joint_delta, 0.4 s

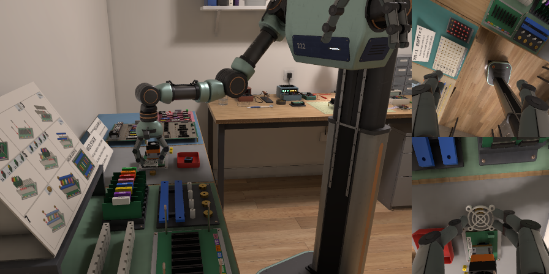R joints 34 4 59 4 -93 22, 594 -273 58, 0 0 -100, 91 -40 0, 42, tips 0 -30 146, 12 29 147, -12 29 146. L joints -2 146 113 -36 69 -77, 411 363 495, 0 0 -100, 0 -100 0, 126, tips 0 75 145, 12 -74 147, -12 -74 147. Torso joints 806. Base. Camera 948 782 526, -45 -83 -33, -88 48 0

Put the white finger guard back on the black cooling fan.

R494529623527382494485t500505499i500496499m500497500 L500501500501499500500 B500500500
